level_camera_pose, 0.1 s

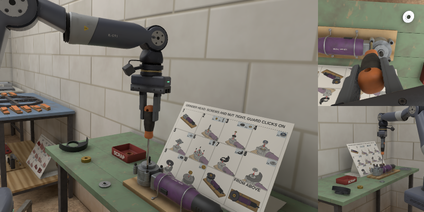R -20 155 704, 1 100 0, -88 1 47, 31. Camera 411, 1 17 98, 100 -6 0
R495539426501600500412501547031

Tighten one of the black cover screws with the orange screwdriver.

R496539426501600500400501498000
